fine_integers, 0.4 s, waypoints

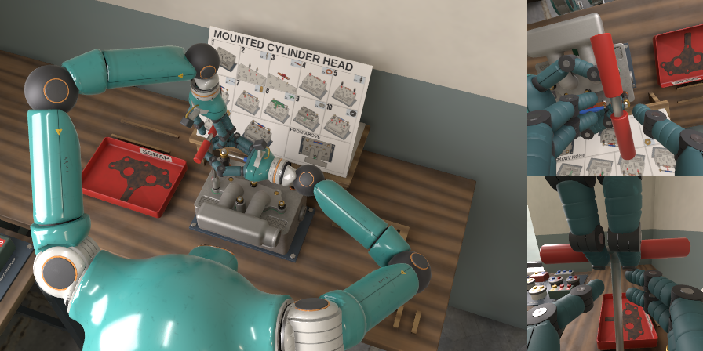R 447 90 297, 11 99 1, 99 -11 0, 22, tips 0 -20 145, 12 19 147, -12 19 146. L 456 94 342, 0 0 -100, 36 93 0, 36, tips 0 27 146, 12 -26 147, -12 -26 146. Base. Camera -427 -299 1531, 55 17 -82, 27 -96 -2
44741,8951,29687,-12793,-11492,-12941,2176,0,-2007,14530,1151,1867,14692,-1152,1890,14641,45593,9438,34236,-5698,-30875,-15,3637,0,2726,14561,1152,-2630,14688,-1151,-2611,14638,0,0,0

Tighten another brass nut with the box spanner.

44745,8952,29716,-12789,-11497,-12946,2173,0,-1946,14534,1151,1883,14689,-1152,1910,14641,45279,9126,34064,-17557,-26043,-17,3549,0,2755,14547,1152,-2544,14667,-1151,-2549,14625,5,8,1
